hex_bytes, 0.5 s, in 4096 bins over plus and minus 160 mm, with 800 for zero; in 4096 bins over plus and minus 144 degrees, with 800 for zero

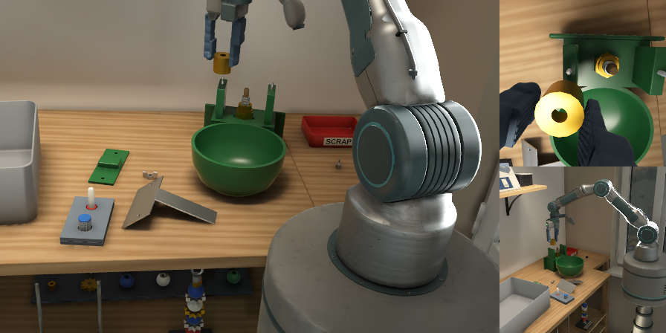R 5 491 1315, 0 100 1, 94 0 -33, 40. Base. Camera 741, 5 50 86, 100 -9 0

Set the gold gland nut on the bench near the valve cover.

49F4BCC078037FBA4BA89800800800
